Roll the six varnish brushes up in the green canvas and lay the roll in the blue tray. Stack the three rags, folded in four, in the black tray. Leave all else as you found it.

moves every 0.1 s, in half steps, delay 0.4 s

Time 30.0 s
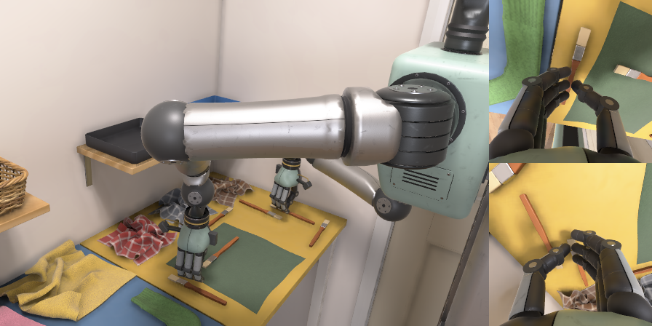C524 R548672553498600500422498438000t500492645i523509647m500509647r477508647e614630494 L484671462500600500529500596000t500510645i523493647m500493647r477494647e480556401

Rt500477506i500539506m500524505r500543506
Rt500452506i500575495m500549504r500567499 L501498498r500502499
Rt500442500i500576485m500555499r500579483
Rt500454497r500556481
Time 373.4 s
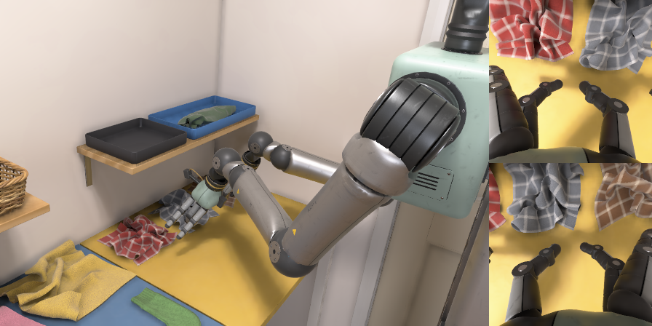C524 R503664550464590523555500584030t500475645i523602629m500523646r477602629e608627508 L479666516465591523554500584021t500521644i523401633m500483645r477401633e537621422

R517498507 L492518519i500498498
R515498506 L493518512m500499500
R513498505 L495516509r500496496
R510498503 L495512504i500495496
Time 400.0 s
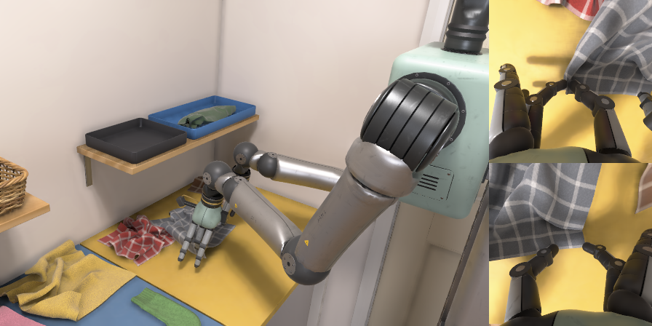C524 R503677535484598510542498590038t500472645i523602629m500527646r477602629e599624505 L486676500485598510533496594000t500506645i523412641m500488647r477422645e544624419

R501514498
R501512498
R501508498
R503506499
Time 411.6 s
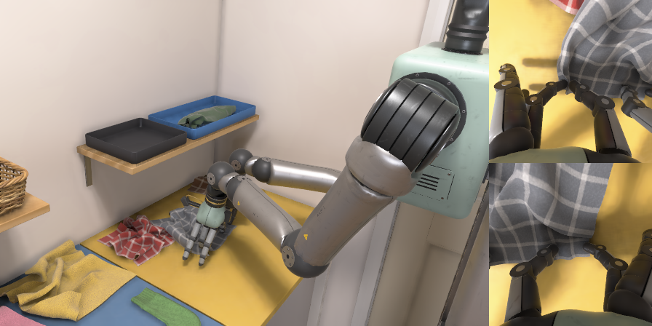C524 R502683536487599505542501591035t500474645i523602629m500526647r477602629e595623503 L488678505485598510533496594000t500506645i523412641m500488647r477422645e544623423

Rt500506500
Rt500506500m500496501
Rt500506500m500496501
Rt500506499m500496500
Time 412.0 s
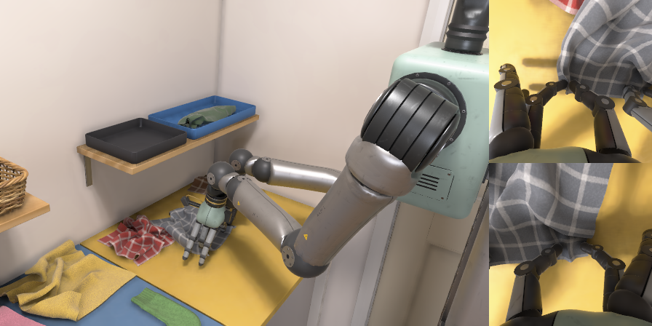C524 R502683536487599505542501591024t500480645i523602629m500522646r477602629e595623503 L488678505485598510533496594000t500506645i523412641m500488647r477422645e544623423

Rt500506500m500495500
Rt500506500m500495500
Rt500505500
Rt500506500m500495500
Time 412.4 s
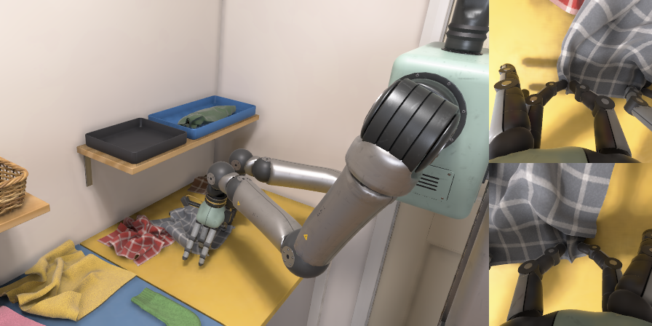C524 R502683536486599505542501591014t500485645i523602629m500517647r477602629e595623503 L488678505485598510533496594000t500506645i523412641m500488647r477422645e544623423

R503506499t500506500m500495500 L502498501
Rt500506500m500495500
Rt500506500m500495500
Rt500504499m500497499
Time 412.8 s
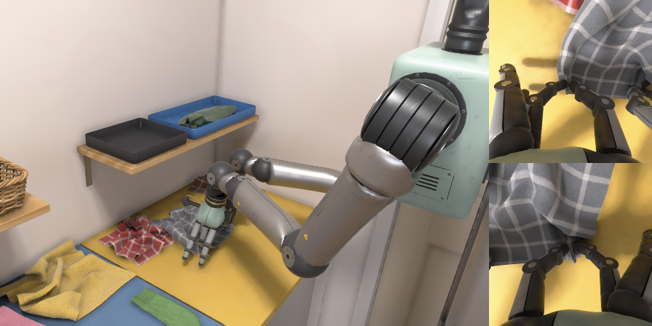C524 R502683536486599505542501591005t500490645i523602629m500513647r477602629e595623503 L488678505485598510533496594000t500506645i523412641m500488647r477422645e544623423

Rt500510495i500498502m500486494r500498502
Rt500518490i500496504m500474487r500495504
Rt500524486i500494505m500466480r500494505
Ri500494505r500494505
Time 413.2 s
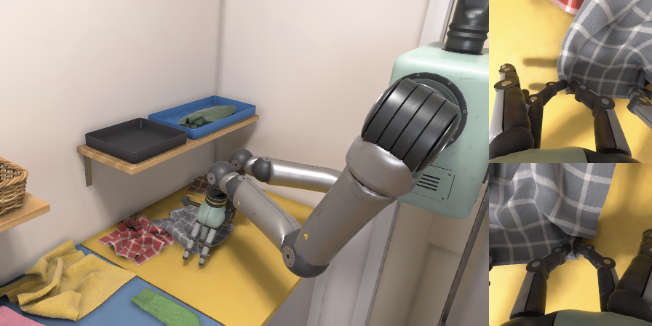C524 R502682535486599504542502591000t500493646i523602629m500511648r477602629e595623503 L488678505485598510533495594000t500506645i523412641m500488647r477422645e544623423

Rt500523487i500494505r500494505
Ri500494505m500467481r500493505
Ri500493505r500493505
Rr500493504
Rr500493504
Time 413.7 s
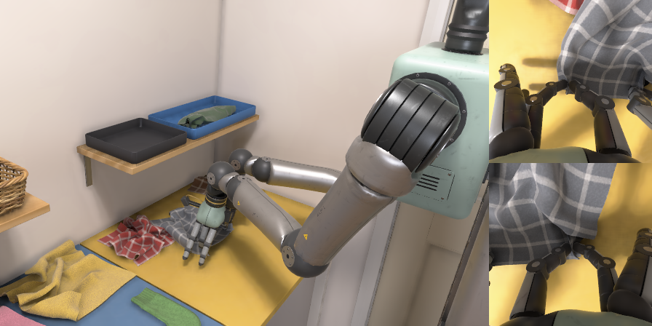C524 R502683535486599504542502591000t500494646i523597634m500511647r477596634e595623503 L488678505485598510533495594000t500506645i523412641m500488647r477422645e544623423

Ri500496502r500493504
Ri500495503r500493504
Ri500495503r500493504
Ri500495503
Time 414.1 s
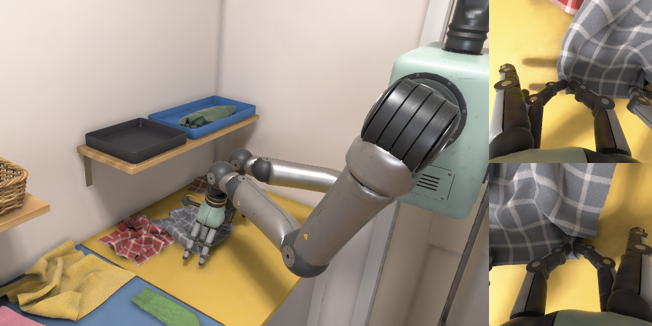C524 R502683535486599504542502591000t500494646i523589640m500511647r477588640e595623503 L488678505485598510533495594000t500506645i523412641m500488647r477422645e544623423

hold
Ri500498501
Rr500499500
hold
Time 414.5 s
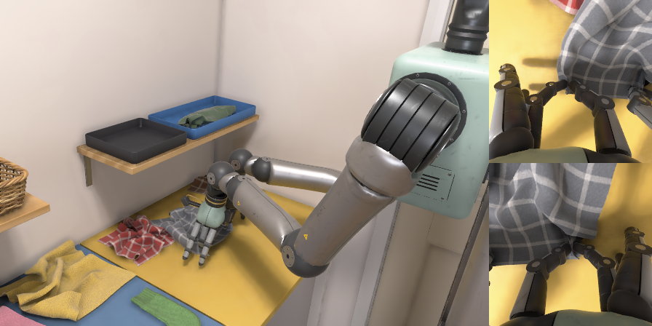C524 R502683535486599504542502591000t500494646i523585642m500511647r477581644e595623503 L488678505485598510533495594000t500506645i523412641m500488647r477422645e544623423

Ri500499500
hold
Ri500499500
R504504500i500498501 L501498498
R507500499500502500500i500497501 L501496498
R508490498502504501500 L504492497497502501500
R511478497504508502500 L505488496496504503500
R510470494504510502500t500521489m500470484r500499500 L506484494496506503500
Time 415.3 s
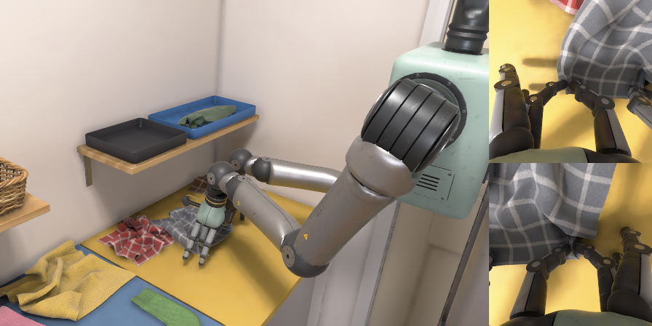C524 R502683535486599504542502591000t500494646i523580644m500511647r477578645e595623503 L488678505485598510533495594000t500506645i523412641m500488647r477422645e544623423

R511466492504512502500t500515492i500499501m500479490 L506480492496506503500
R514462491504510502500t500512494m500483492 L507476490498506504500
R517458489503510504500i500499500 L510470490500506504500
R521452482503508506500 L515462485500508504500
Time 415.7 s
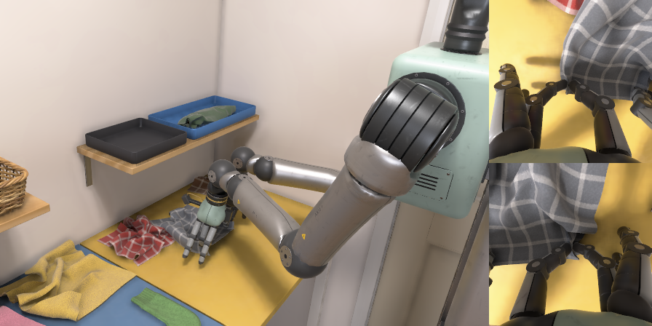C524 R503679535486599507547501588000t500494646i523578645m500511647r477578645e598624503 L489676505485598508536498593000t500506645i523412641m500488647r477422645e543623422

R524448476505508507500i500501499 L517452480503508506500
R527446476506508506500t500514494m500481492r500501500 L519446476505506507500t500487494m500519491
R527444474505506507500t500516492m500478489e532506517 L522444475502506508500t500488494m500518492
R527444474505506507500t500518491m500475488e530504516 L521444477502506508500t500486493m500521490
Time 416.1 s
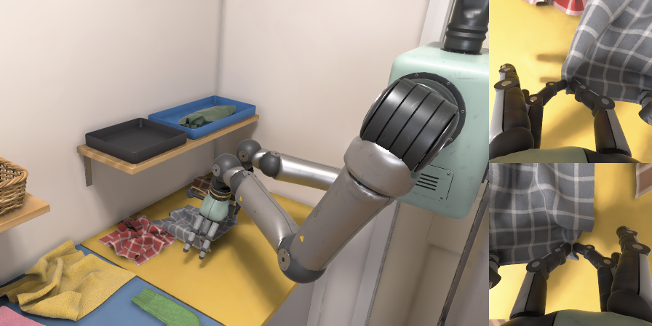C524 R507670532483598510553500585000t500493646i523576646m500511647r477577645e603626505 L491670503482598508541500591000t500506645i523412641m500488647r477422645e541624418

R527446474505506507500t500519489m500472485 L521446477505506507500t500484492m500524488e497504471
R529448475505506507500t500521488m500469483 L522448475505506507500t500482491m500527486e500504470
R531446471505504507500t500523487m500467481 L525448470502504508500t500481490m500530484e492502468
R532448469505502507500 L529448470502502508500t500479488m500532482e485500469
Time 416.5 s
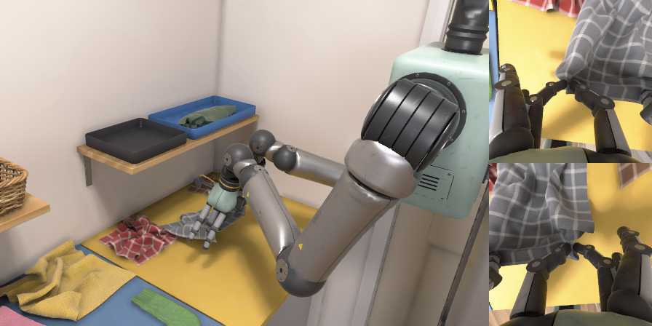C524 R512658527478596516558500582000t500494646i523577645m500511647r477578645e611627509 L495658498476596512545500589000t500506645i523412641m500488647r477422645e539625409

R532452469505502507500 L530452469505502507500t500478487m500534480
R533450468506500506500 L531452467505500507500
R531450467506500506500 L534452466502500508500
R530454469505500507500 L533454468502500508500
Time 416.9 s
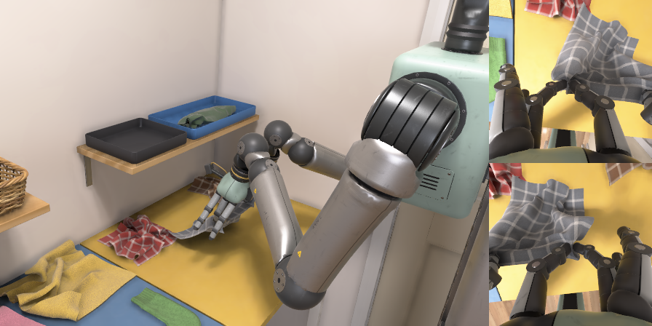C524 R519646521473594520560500580000t500494646i523577645m500511647r477578645e617627517 L500646492470594516548500588000t500506645i523412641m500488647r477422645e538626402

R529458470505500507500 L530458469503500506500
R525464475504500505500 L525464475503500506500
R518474483 L517474484
R509486491502500501500 L509486491
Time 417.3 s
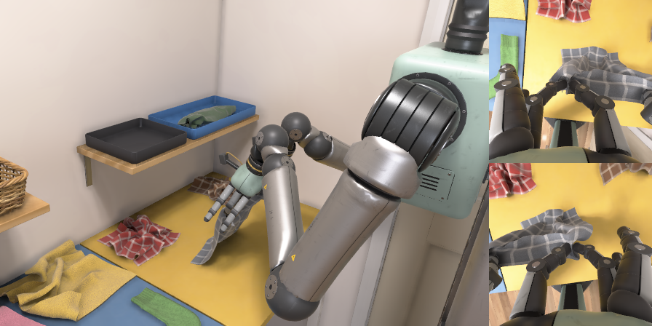C524 R526636514468591525561500580000t500494646i523577645m500511647r477578645e620624525 L507636485465591520548500588000t500506645i523412641m500488647r477422645e533625394

Rt500521489m500470484r500499500 L505494496500500500500t500480489m500530483r500501500
R503498499t500515493i500499501m500479490 Lt500486493m500522490
Rt500512494m500482492 Lt500489495m500518492
hold
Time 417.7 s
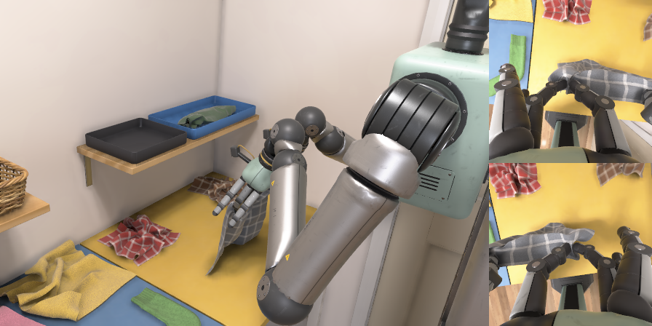C524 R530630510465590527561500580000t500494646i523577645m500511647r477578645e620622529 L511630481462590521548500588000t500506645i523412641m500488647r477422645e530623392

hold
hold
Ri500501499
Rr500501500 Lr500499500
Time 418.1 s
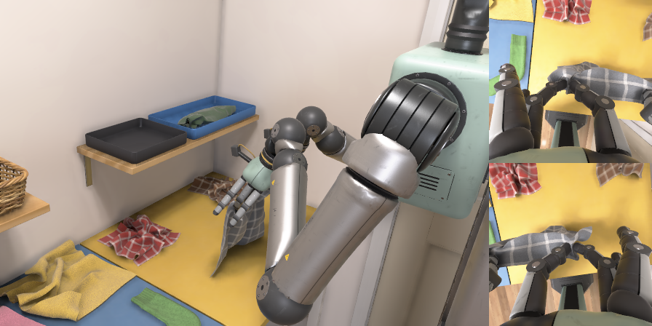C524 R530630510465590527561500580000t500493646i523577646m500511647r477577645e620622529 L511630481462590521548500588000t500506645i523412641m500488647r477423645e530623391

hold
hold
hold
hold
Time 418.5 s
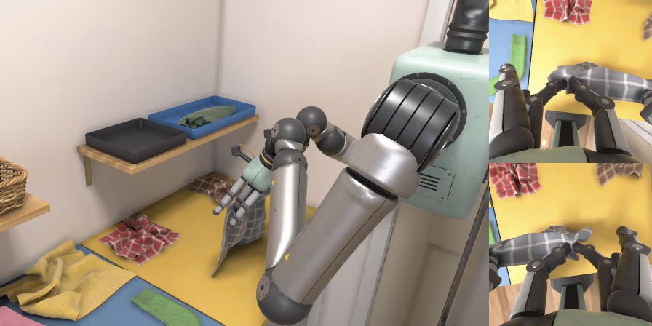C524 R530630510465590527561500580000t500493646i523577645m500511647r477577645e620622529 L511630481462590521548500588000t500506645i523412641m500488647r477423645e530623391

hold
hold
hold
hold
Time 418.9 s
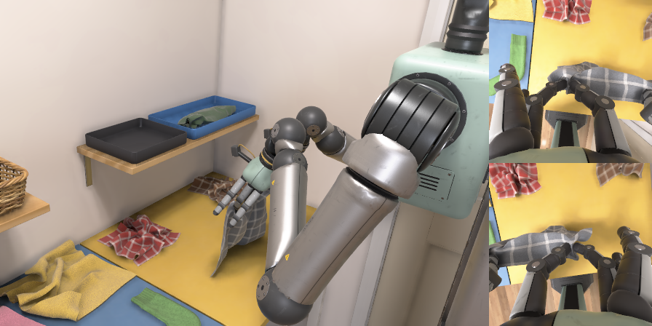C524 R530630510465590527561500580000t500493646i523578645m500511647r477578645e620622529 L511630481462590521548500588000t500506645i523412641m500488647r477422645e530623391

R501502498498500499500 L503504499
R501508498 L503510499499500497500
R503518499497500496500 L502516496498500495500
R503524499495500493500 L504524497497500494500
R501528498495500493500 L500528500495500493500
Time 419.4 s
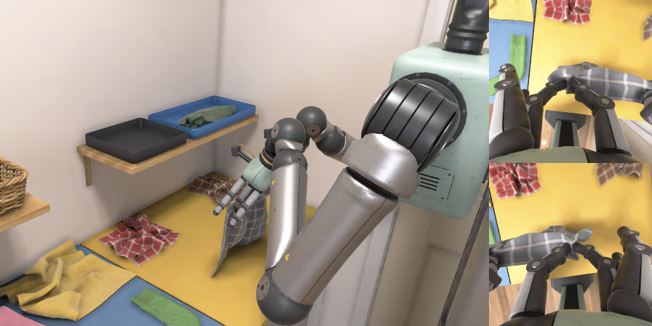C524 R530630510465590527561500580000t500493646i523578645m500511647r477578645e620623528 L511630481462590521548500588000t500506645i523412641m500488647r477422645e530623391

R497532501495500493500 L495532502495500493500
R492532507495500493500 L490530506495500493500
R485528510495500493500 L485528510495500493500
R478526516495500493500 L479528514495500493500
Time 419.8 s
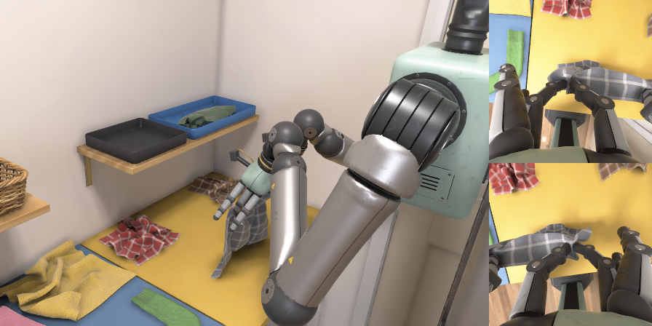C524 R530635510469592524561500580000t500493646i523578645m500511647r477578645e621624525 L511635481466592519548500588000t500506645i523412641m500488647r477422645e534625391

R475526516494500494500 L475526516497500494500
R475526518494500494500 L473526517497500494500
R475526516497500494500 L474526515497500494500
R475526518497500494500 L473526517497500494500
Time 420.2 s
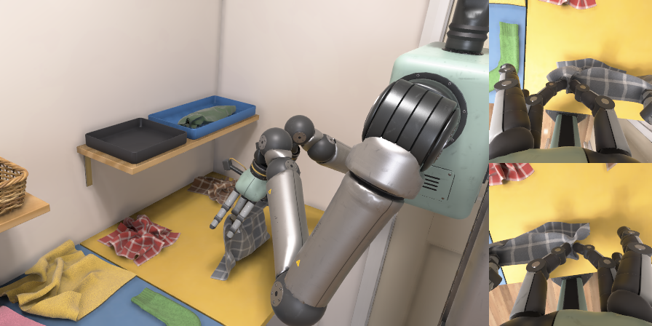C524 R527642512474595520560500580000t500493646i523578645m500511647r477578645e619626519 L509642483471595515548500587000t500506645i523412641m500488647r477422645e538627395

R475524518496500495500 L475524518497500494500t500487494m500519491
R473522517496500495500 L473522517497500494500t500488494m500518492
R472522519496500495500 L473522517498500495500
R472522519497500496500 L472520519497500496500
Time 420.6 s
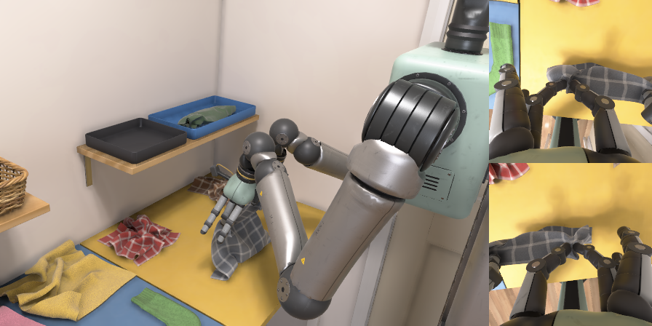C524 R521648516479597516560500580000t500493646i523578645m500511647r477578645e614627514 L502648487477596513548500588000t500506645i523412641m500488647r477422645e541627402

R472520519497500496500 L470520518497500496500
R472520519496500495500 L470520518497500496500
R472520519496500495500 L472520519497500496500
R475518518497500496500t500514494m500481492 L473518517497500496500t500486493m500521490
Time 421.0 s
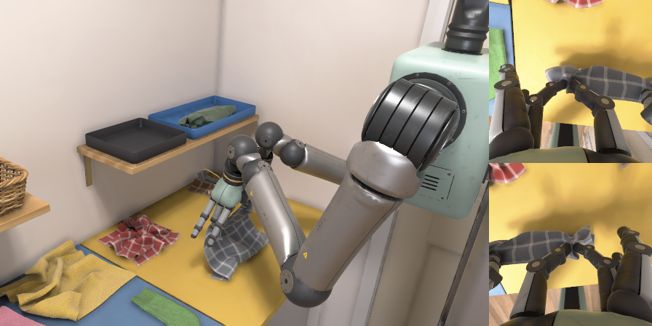C524 R515654520483598512560500580000t500493646i523578645m500511647r477578645e608626510 L496654491482598510548500588000t500506645i523412641m500488647r477422645e542626409

R476516515499500497500t500513494m500482492 L476518515497500496500t500488495m500518492
R483512511499500497500 L484512509499500497500
R492506507 L490506506
R496502503 L496500503500500500500
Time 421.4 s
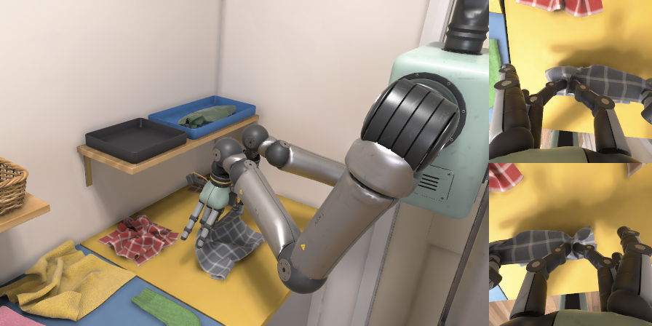C524 R508659525487599509560500580000t500493646i523578645m500511647r477578645e600625507 L489659495486599508548500588000t500506645i523412641m500488647r477422645e541624416

hold
R503498499
hold
L501500498
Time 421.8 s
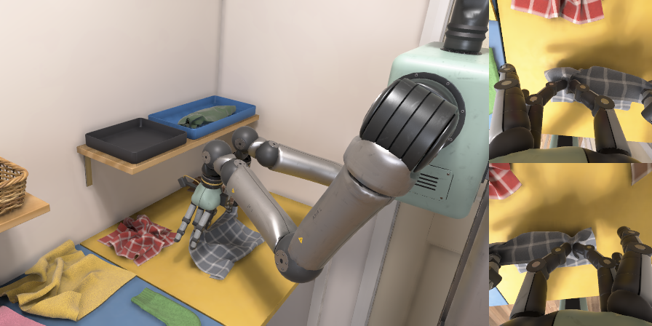C524 R505661527489599508560500580000t500493646i523578645m500511647r477578645e597623507 L486661498488599507548500588000t500506646i523412641m500488648r477422645e540623419

hold
R501496498 L501496498
R503494499 L501492498
R502488501501500503500 L502488501501500503500
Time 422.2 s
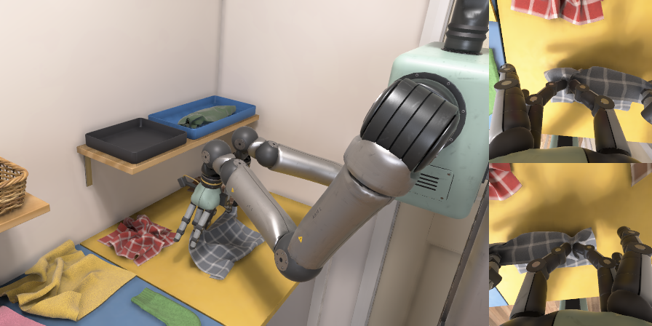C524 R504661527489599509560500580000t500493646i523578645m500511647r477578645e597623507 L486661498488599507548500588000t500506646i523412641m500488648r477422645e540623419

R502482501503500504500 L502482501503500504500
R502476501 L502476501503500504500
R501472503503500504500 L502474501503500504500
R501472503504500505500 L501472503503500504500
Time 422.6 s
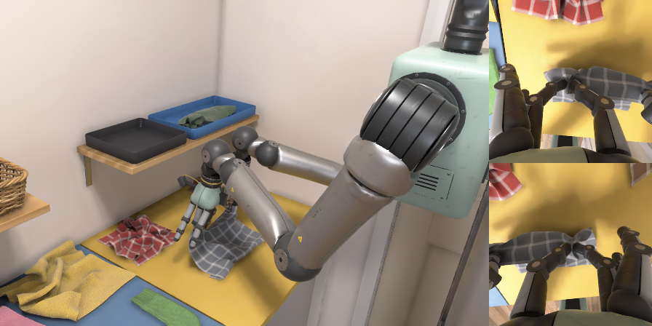C524 R504660527488599509560500580000t500493646i523578645m500511647r477578645e597623507 L486660498487599507548500588000t500506646i523412641m500488648r477422645e540623419

R502472501504500505500 L501472503502500505500
R501470503503500504500 L501470503502500505500
R501472503503500504500 L500470500503500504500
R501472503503500504500 L500472500503500504500
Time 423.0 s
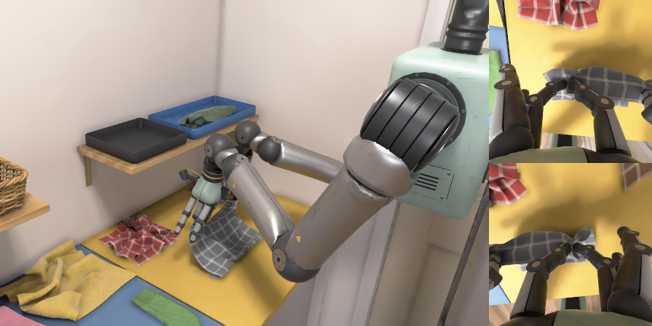C524 R504655528485598511560500580000t500493646i523578645m500511647r477578645e598623509 L485655499484598509548500588000t500506646i523412641m500488648r477422645e538623419

R501474503503500504500 L502476501503500504500
R502478501503500504500 L501480503503500504500
R502486501 L500486500501500503500
R502492501502500501500 L501492498
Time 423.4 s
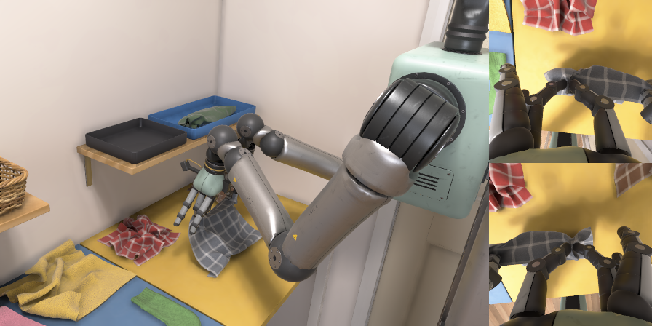C524 R504649529482598513560500580000t500493646i523578645m500511647r477578645e598623511 L485649499481598511548500588000t500506646i523412641m500488648r477422645e536622418

hold
hold
L503498499
hold
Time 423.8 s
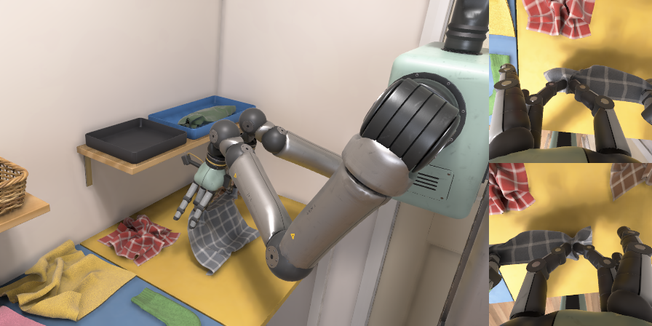C524 R504646529481597514560500580000t500493646i523578645m500511647r477578645e598622513 L485646500479597512548500588000t500506646i523412641m500488648r477422645e535622418

hold
L501498498
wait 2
R503494499 L503494499
R503490499 L503490499501500503500
R504484500503500504500 L504486500503500504500
R504480502 L504480502503500504500
R505478503503500504500 L504476502503500504500
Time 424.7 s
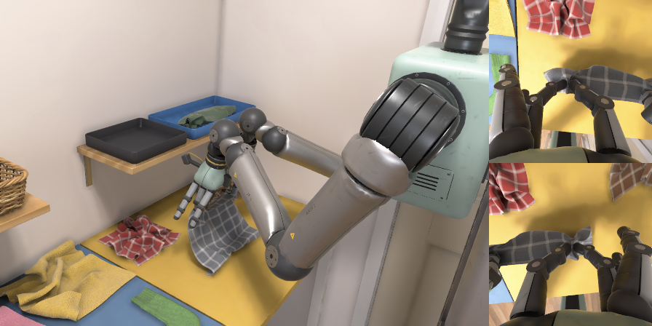C524 R504646529481597515560500580000t500493646i523578645m500511647r477578645e598622513 L485646500479597512548500588000t500506646i523412641m500488648r477422645e535622418

R505474503504500505500 L504476502502500505500
R506474501504500505500 L505474503502500505500
R505474503503500504500 L505474503503500504500
R505476503503500504500 L506476501503500504500
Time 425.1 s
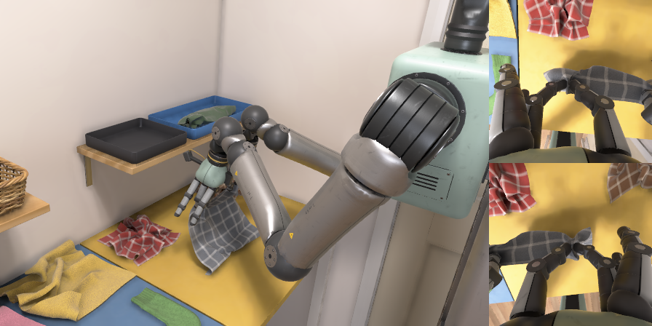C524 R504643530479596516560500580000t500493646i523578645m500511647r477578645e599622514 L486642500477596513548500588000t500506646i523412641m500488648r477422645e534621418

R505478503503500504500 L504478500503500504500
R504484502 L504482502503500504500
R502490501502500501500 L502490501
L501494498
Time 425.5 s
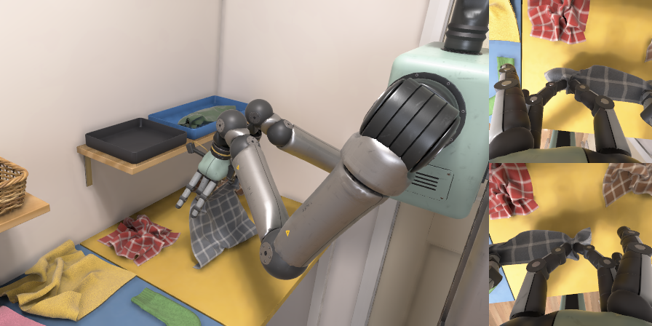C524 R505637530476595518560500580000t500493646i523578645m500511647r477578645e599622517 L486637501474595515548500588000t500506646i523412641m500488648r477422645e532621417

hold
hold
hold
hold
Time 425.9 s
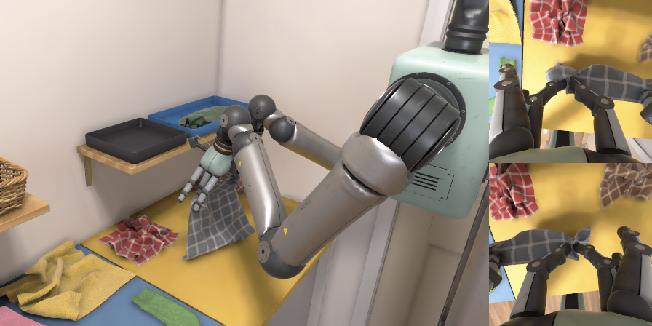C524 R505635531474595519560500580000t500493646i523578645m500511647r477578645e599622518 L487635502472595516548500588000t500506646i523412641m500488648r477422645e531620417

hold
hold
hold
hold
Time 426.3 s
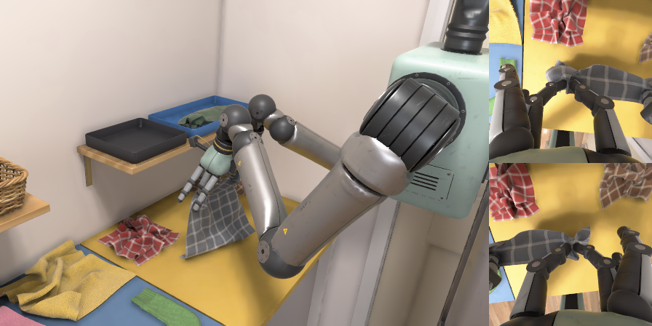C524 R505635531474595520560500580000t500493646i523578645m500511647r477578645e599621518 L487634502472595516548500588000t500506646i523412641m500488648r477422645e531620417

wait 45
R508498493 L506500492
R515498485501500503500 L513500484501500503500
R524500472503500504500 L524500472
R531504462504500502500 L531502462503500504500
R537504456503500504500m500481491 L538504454502500505500
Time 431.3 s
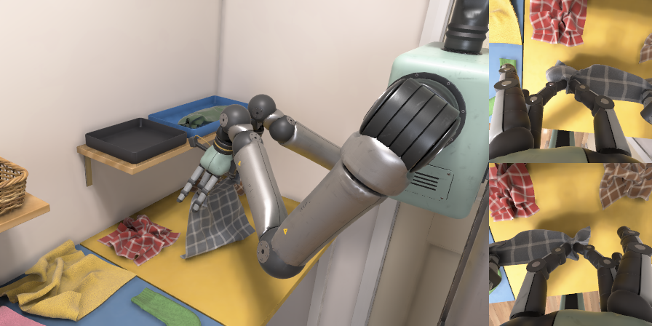C524 R506635531474595519560500580000t500493646i523578645m500511647r477578645e600622518 L487634501472595516548500588000t500506646i523412641m500488648r477422645e531620417

R539504453503500504500m500482492 L540504451502500505500e511514445
R540504451503500504500m500481491 L540504451503500504500t500488494m500520491
R540504451504500505500t500516492m500478489e534504513 L541506452503500504500m500518492
R541506452t500518491m500475487e533502515 L541506452503500504500m500520491
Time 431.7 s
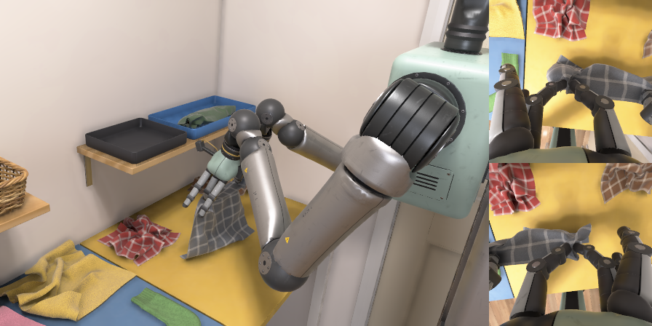C524 R512635523472593521560500580000t500493646i523578645m500511647r477578645e607623520 L493635494469593517548500588000t500506646i523412641m500488648r477422645e532623407

R540506454503500504500t500520489m500472485e528498519 L541506452501500503500m500518492
R540506454503500504500t500521488m500469483 L540506454500500504500m500520491
R540508454503500504500t500523487m500467481 L540508454502500505500m500518492
R537506456503500504500 L540508455503500504500t500487493m500521490
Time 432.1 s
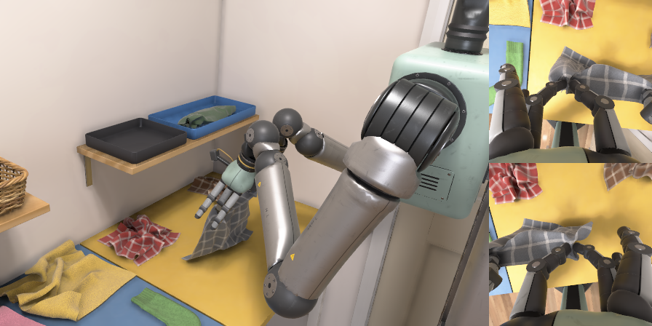C524 R521637512469592524560500580000t500494646i523578645m500511647r477578645e615624524 L502636483466592519548500588000t500506646i523412641m500488648r477422645e534625394

R535506460 L535506460t500488494m500519491r500501500
R527504471502500501500 L527504471501500503500m500520491
R517502482502500501500t500521488m500470483r500499500 L517502482m500518492
Rt500522488m500468482 L507500490
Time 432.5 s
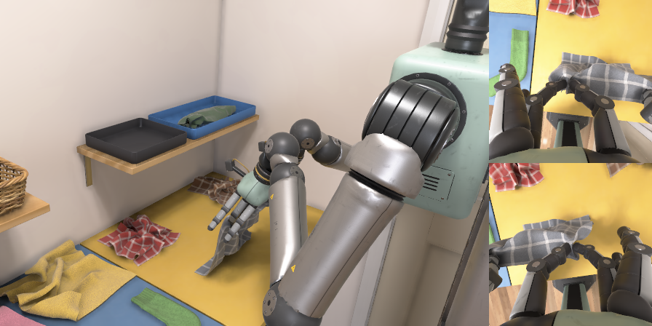C524 R529638503466590526560500580000t500494646i523578645m500511647r477578645e619622530 L511638474462590521548500588000t500506646i523412641m500488648r477422645e532623380

Rt500517491i500499501m500476488 L504500497r500499500
Rt500512494m500483492
hold
hold
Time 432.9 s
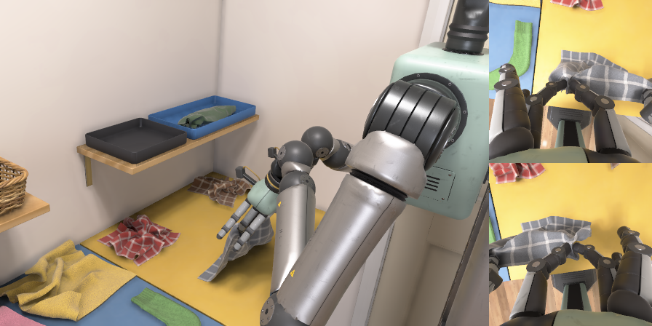C524 R533639498465590527560500580000t500494646i523578645m500511647r477577645e620621532 L514639469461590521548500588000t500506645i523412641m500488648r477423645e531621374

R503498499 L503496499
R503488499i500501499e503490499 L503488499e503490499
R503474499r500501500e503474499 L501474498e503474499
R503458499e500462500 L501458498e500462500
